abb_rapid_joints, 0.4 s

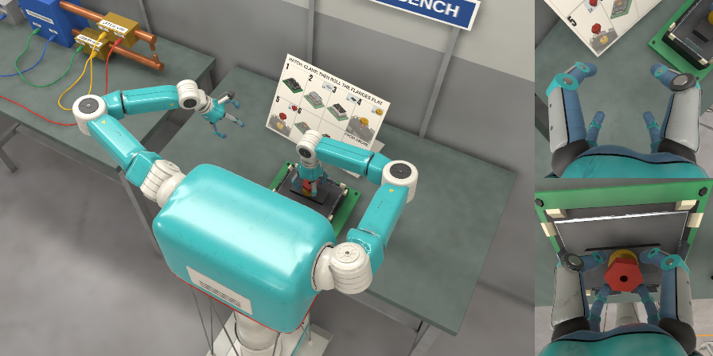R joints 83 22 -80 95 82 -84 -132, 389 -2 108, 2 -1 -100, -75 -66 0, 61, tips 0 -37 123, 37 0 123, 0 37 123, -37 0 124. L joints 40 94 -40 128 -91 51 -46, 425 323 217, 44 -35 -83, -15 -94 31, 94, tips 0 53 124, 54 0 123, 0 -54 123, -54 0 123. Torso joints 511. Base. Camera -478 -401 1522, 48 31 -82, 50 -87 -4
T_ROB_R: MoveAbsJ [82.9,21.8,-79.7,95.3,82.3,-83.9,-131.9], vmax, fine, tool0;
T_ROB_R: g_MoveTo 61.2;
T_ROB_R: Set_thumb [0.0,-37.4,122.9];
T_ROB_R: Set_index [36.8,0.0,123.3];
T_ROB_R: Set_middle [0.0,37.2,122.7];
T_ROB_R: Set_ring [-37.3,0.0,123.5];
T_ROB_L: MoveAbsJ [40.3,93.9,-39.5,127.7,-91.1,51.1,-46.0], vmax, fine, tool0;
T_ROB_L: g_MoveTo 93.9;
T_ROB_L: Set_thumb [0.0,53.4,123.6];
T_ROB_L: Set_index [53.9,0.0,123.0];
T_ROB_L: Set_middle [0.0,-53.9,123.2];
T_ROB_L: Set_ring [-53.7,0.0,122.8];
Set_torso [511.4];
Set_base [0.0,0.0,0.0];

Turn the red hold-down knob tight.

T_ROB_R: MoveAbsJ [83.3,22.1,-80.4,95.2,83.0,-82.9,-157.8], vmax, fine, tool0;
T_ROB_R: g_MoveTo 61.0;
T_ROB_R: Set_thumb [0.0,-36.9,123.6];
T_ROB_R: Set_index [36.7,0.0,123.4];
T_ROB_R: Set_middle [0.0,37.4,122.7];
T_ROB_R: Set_ring [-37.2,0.0,123.6];
T_ROB_L: g_MoveTo 94.1;
T_ROB_L: Set_thumb [0.0,53.3,123.6];
T_ROB_L: Set_index [53.7,0.0,122.9];
T_ROB_L: Set_middle [0.0,-53.8,123.3];
T_ROB_L: Set_ring [-53.9,0.0,122.9];
